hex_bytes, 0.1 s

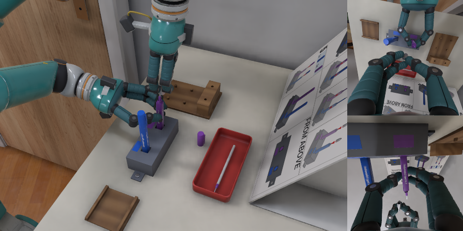R -52 557 543, 93 25 -27, 28 0 96, 8, tips 0 -13 145, 12 12 146, -12 11 146. L -32 453 516, -11 99 -6, 27 9 96, 0, tips 0 9 145, 12 -10 147, -12 -1 143. Camera 638, -2 72 69, 100 3 0

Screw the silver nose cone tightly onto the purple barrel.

800800800800800800FFF80080080080080080080080080081A87482782C7E2641FFF800800800800800800800800800
